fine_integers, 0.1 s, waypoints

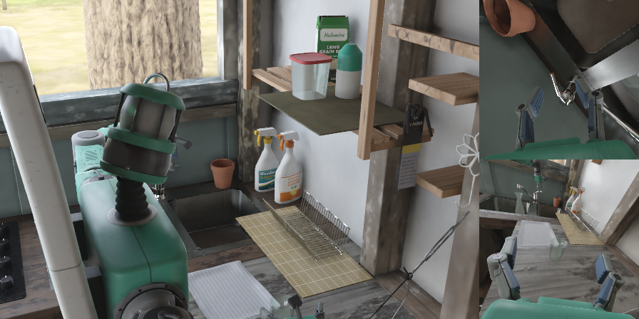R 378 -73 192, 25 95 -18, 97 -26 0, 116. L 383 914 174, 24 36 -90, -44 -79 -43, 55. Base. Camera -143 -1010 1030, 35 85 -39, 92 -39 0
37775,-7338,19180,-15438,-11899,-12952,11600,38305,91356,17397,-26210,6926,-1939,5506,0,0,0

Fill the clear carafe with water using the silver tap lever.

37724,-7318,19197,-15407,-11935,-12984,11600,38917,92497,16214,-26095,7414,-1728,5506,5,-82,-1
